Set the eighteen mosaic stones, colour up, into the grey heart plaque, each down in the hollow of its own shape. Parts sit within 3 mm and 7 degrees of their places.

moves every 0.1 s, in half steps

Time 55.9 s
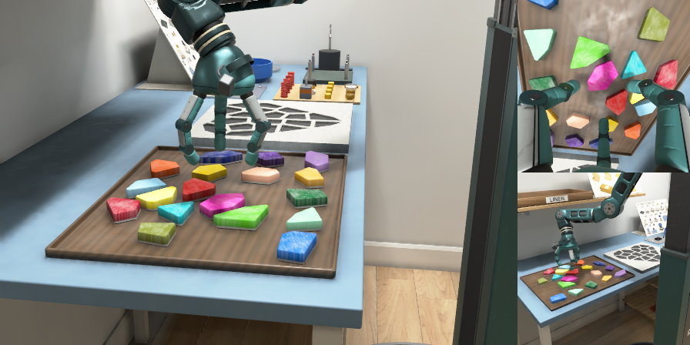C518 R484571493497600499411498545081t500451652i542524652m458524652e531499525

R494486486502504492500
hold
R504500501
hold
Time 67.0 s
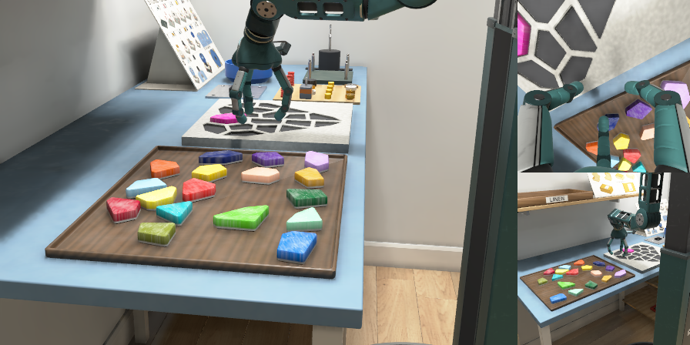C518 R502577574499600500533501406071t500456653i539522653m462522652e571510540

R526522372498488499500
R519524395498488499500
R512522426496490499500
R506516460496494499500
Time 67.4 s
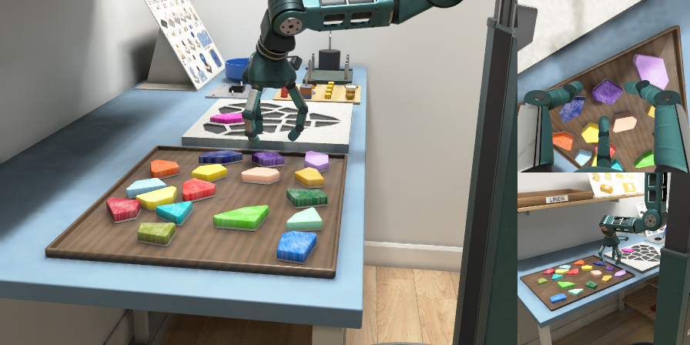C518 R506581552500600501540501408071t500456653i539522653m462522652e578510540

R503508484
hold
hold
hold
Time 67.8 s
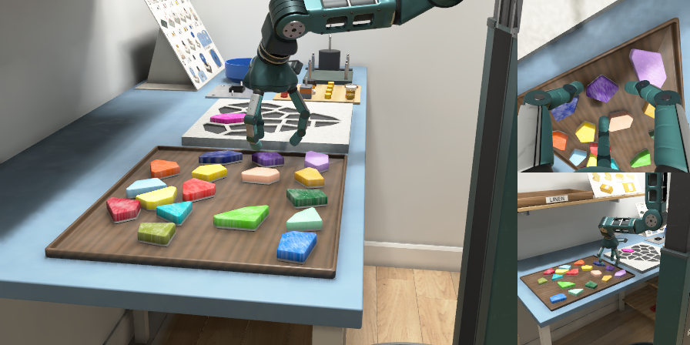C518 R506582550500600499541499409071t500456653i539522653m462522652e578510541

R498500499
hold
hold
hold
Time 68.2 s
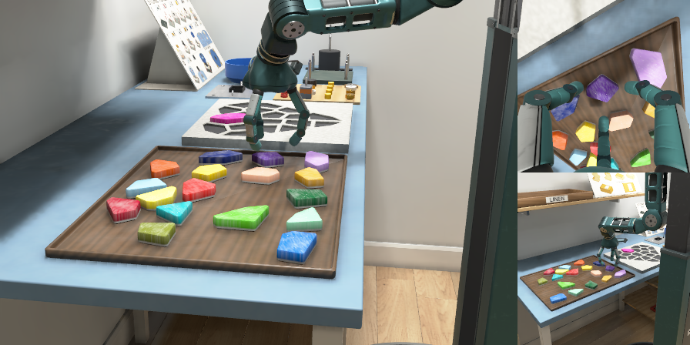C518 R506582550500600499541499409071t500456653i539522653m462522652e578510541

R500514500t500505500i496497500m504498500
R500528500502500501500
R498534499t500505500m504498500
R498532499t500505500i495497500m504498500
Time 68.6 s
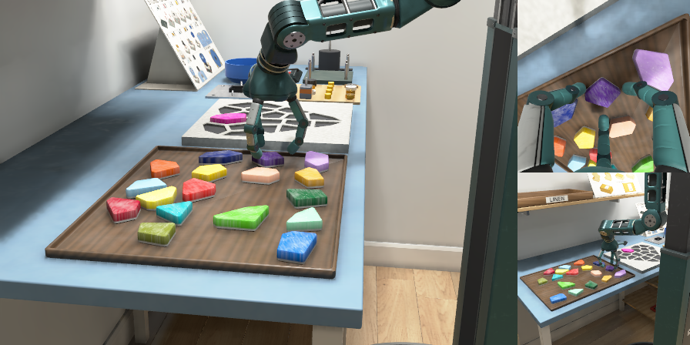C518 R506587550500600500541500409063t500461653i535520653m465520652e576510540

R500524500500502500500t500505500m504498500
R500516500t500505500i495497500m504498500
Rt500505500i495497500m504498500
Rt500505500m504498500
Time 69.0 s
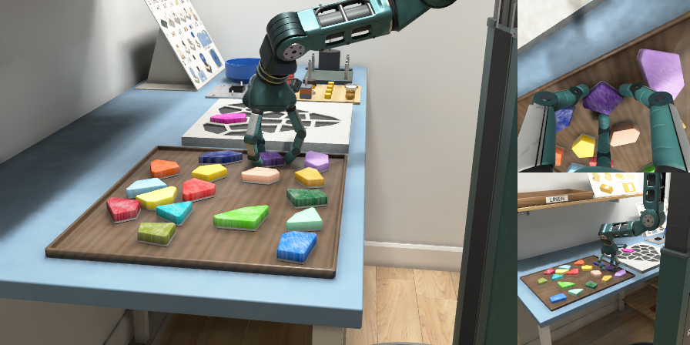C518 R506591550500600500540500408053t500466653i530517653m469518652e575510540

Rt500501500i495497500m504498500
Rt500499500i495497500m504498500
Rt500503499i497498499m502499499
Rt500507498i493496497m506496498
hold
Rm507496498
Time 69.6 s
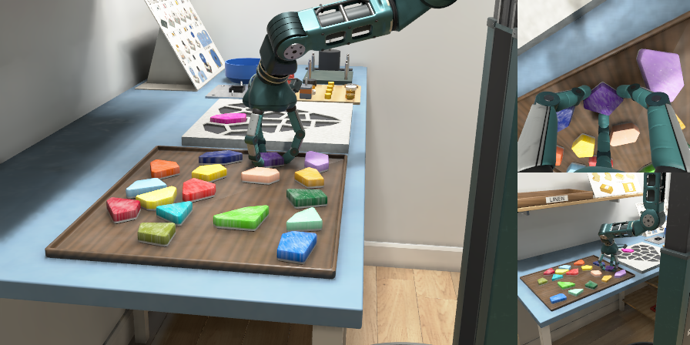C518 R506591550500600500540500408047t500469652i527516652m471517652e575510540

R500500500
R500498500
R500488500
R500476500
R501466502500502500500
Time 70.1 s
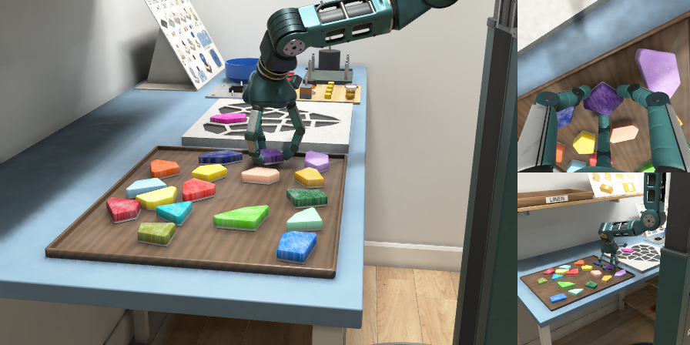C518 R506588550500600500540500408047t500469652i527516652m471516652e576510540

R499460510500508500500
R498458533500530500500
R499462558498552501500
R496472582497574503500
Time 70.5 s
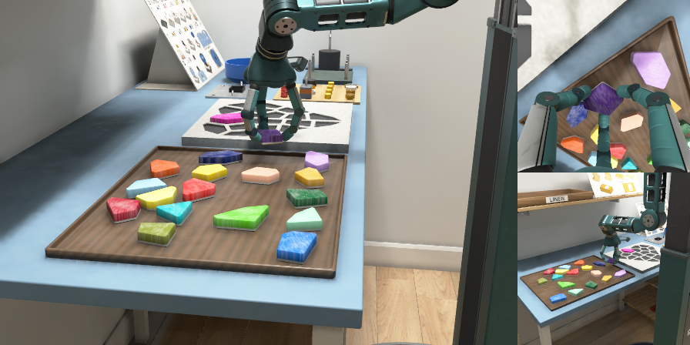C518 R506580557499600499520499402047t500469652i527516652m471516652e575510540

R493482600499592504500i494498498m507497498
R488488609499602504500i493498498m507497498
R481494611500604506500i493498498m507497498
R472500613502604507500i493498498m507497498
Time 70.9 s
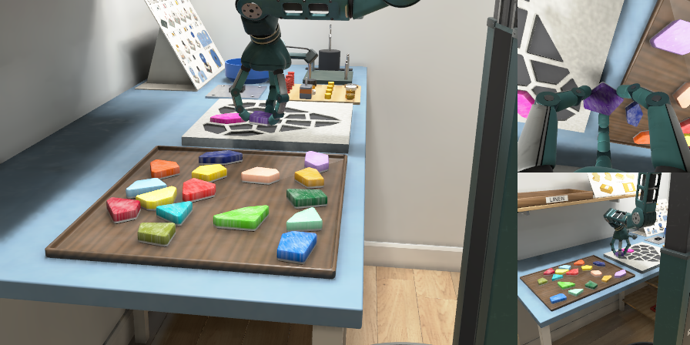C518 R503577579494600499450496413047t500469652i527516652m472516652e560509543

R464504612503602505500i493498498m507497498
R462506605503590503500i493498498m507497498
R464506590505576504500i493498498m508497498
R475504561503552503500i493498498m508497498
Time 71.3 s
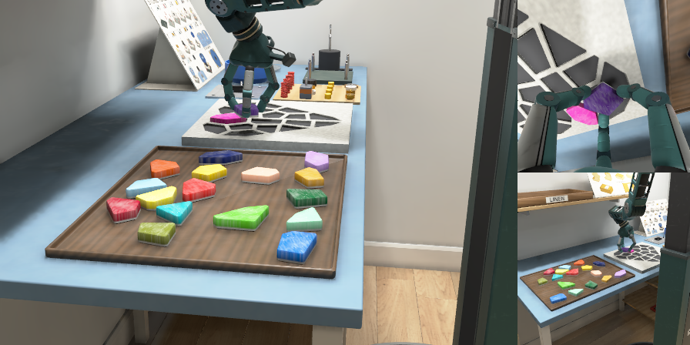C518 R496579601492599506407495463047t500469652i527516652m472516652e539502558

R485500537502530501500i493498498m508497498
R493498515502514501500i493498498m508497498
R497498503i493498498m508498498
Ri493498498m508498498
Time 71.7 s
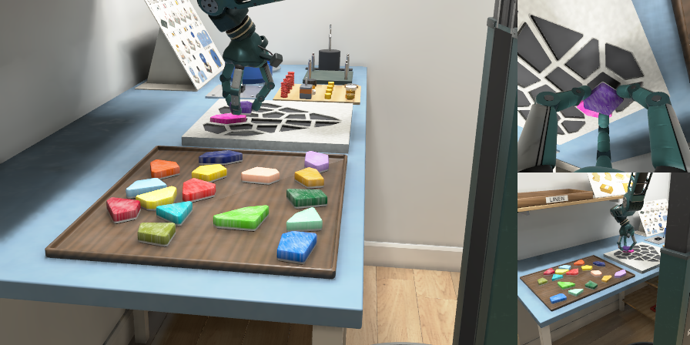C518 R493579606492599508403494477047t500469652i527516652m472516652e533498564

Ri493498498m508498498
Ri493499498m508498498
Ri493499498m508498498
Ri493499498m508498498
Rt500504499i493499499m508498498
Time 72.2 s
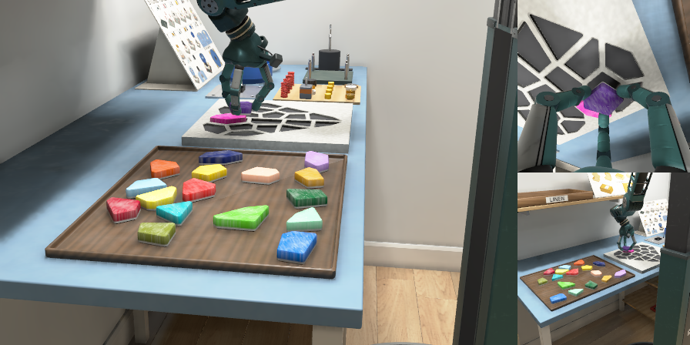C518 R493579606492599509403494477047t500469652i527516652m472516652e533498564

R500502500i493499498m508498497
R502512501i493499498m508498497
R502522501500498500500i492499498m508498498
R502526501i492499498m507498498
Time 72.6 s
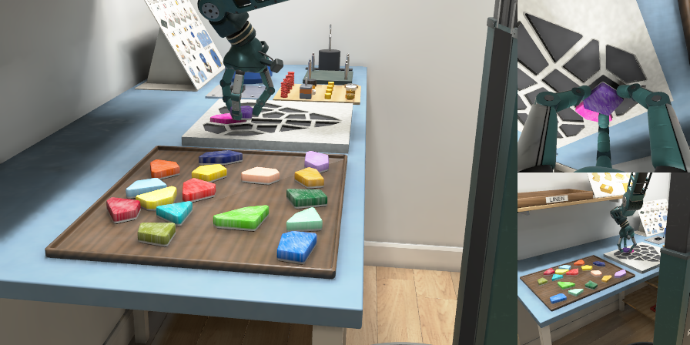C518 R494582606492599508403494476047t500469652i527516652m472516652e532497564

R500526500i492499498m507498498
R500520500i493499498m508498498
R501516498i493499498m508498498
R500510500i492499498m508498498
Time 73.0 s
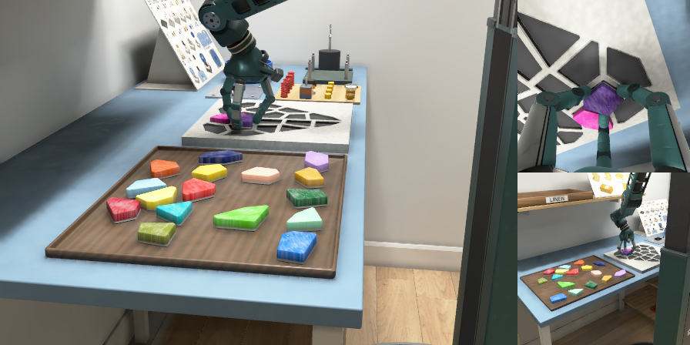C518 R494587606492599508403494476047t500469652i527516652m472516652e529495566

R500506500i492499498m508498498
Ri492499498m508498498
Ri492499498m508498498
Ri493499498m508498498
Ri493499498m508498498
Rt500503499i494499499m506499499
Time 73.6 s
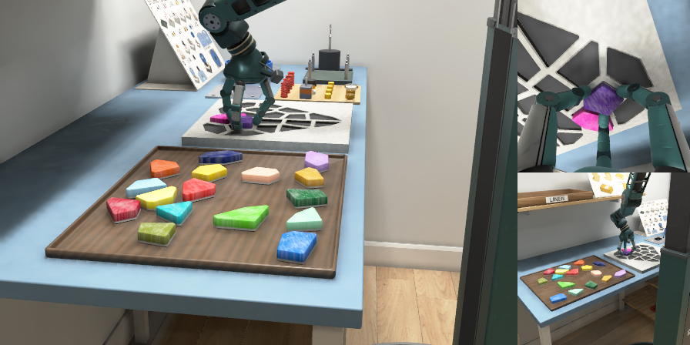C518 R494587606492599508403494476047t500469652i527516652m472516652e529495566

R500500500498498499500t500501500i498500500m502500500
Rt500499500i501500500m499500500
R500500500500498500500t500498500i501501500
Rt500498500i502501500m499501500
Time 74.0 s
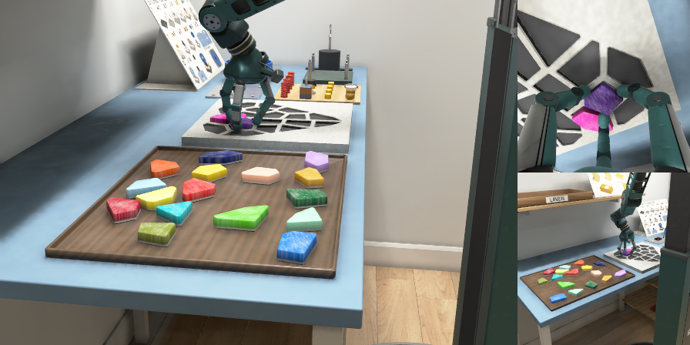C518 R494587607492599508403494475050t500468652i528516652m470517652e529495567

R501498498t500497500i503502500m498501500
R501494498t500494500i506503500m495503500
R499486498500498500500t500491500i507504500m493504500
R499480489500494500500t500493500m495503500
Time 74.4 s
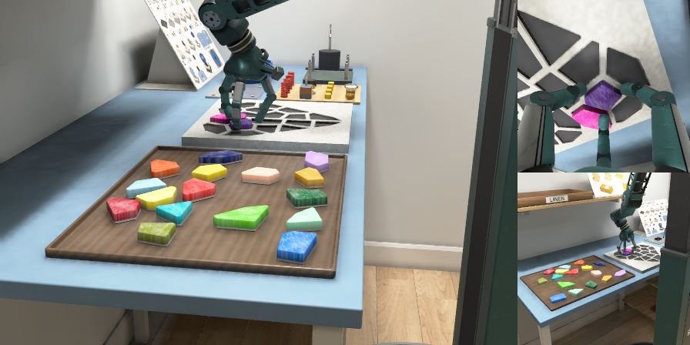C518 R494585606492599508404494474063t500460653i534520653m465520653e530496566

R500472466500476500500
R504468439499456498500
R508468404499432498500
R509472380499412498500
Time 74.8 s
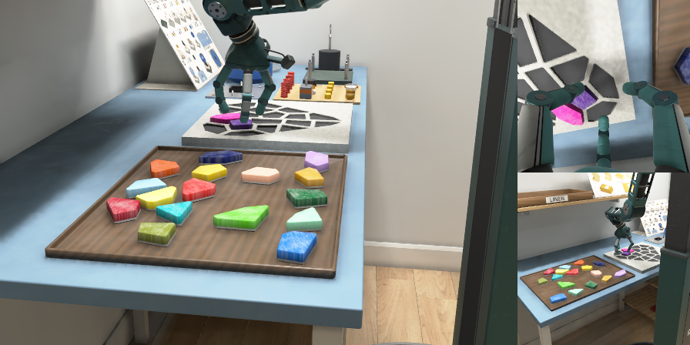C518 R494578590491600504421495439067t500458653i536521653m464521653e542504553

R515482369499400496500
R515492369499398496500
R518498372499398496500
R520498372499396496500
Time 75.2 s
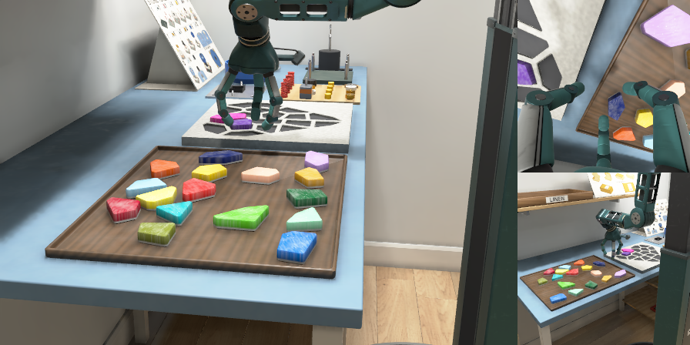C518 R498576562495600498484498401067t500458653i536521653m464521653e561510541

R522500373501396496500
R522502373501396498500
R526504372501396498500
R531506371501396498500
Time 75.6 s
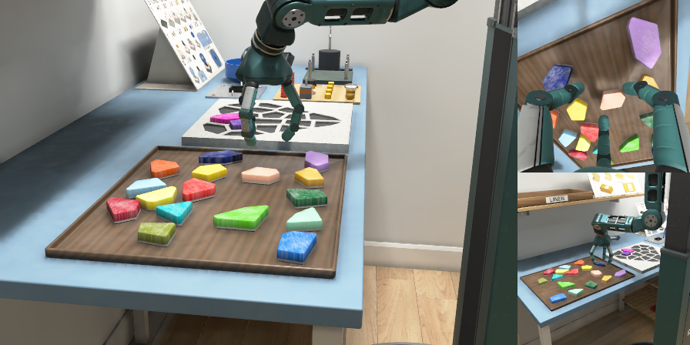C518 R503576535499600499557500418067t500458653i536521653m464521653e575510541

R536508373501396498500
R543512373500398500500
R548516377500402500500
R551522386500410500500
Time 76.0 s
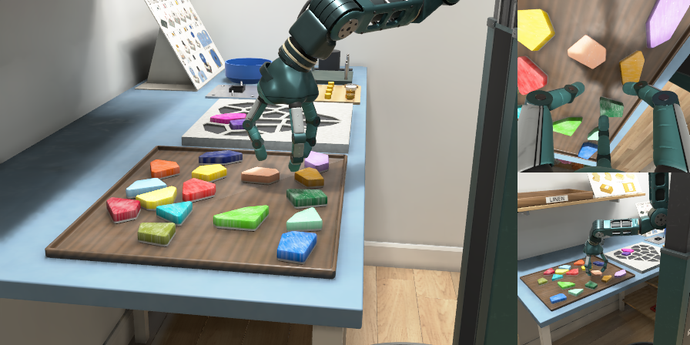C518 R513579509500600501597501478067t500458653i536521653m464521653e578509547

R541520412498430499500
R529518444498456499500
R514510473496478499500
R505504489
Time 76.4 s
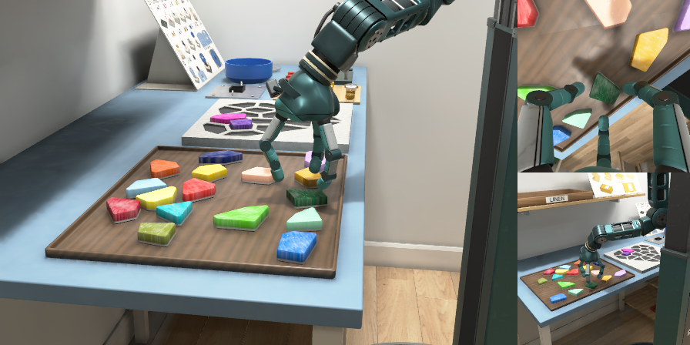C518 R518582498500600501600500506067t500458653i536521653m464521653e577509548

R501500498498498499500
hold
hold
R500514500498502499500t500505500i496497500m504497500
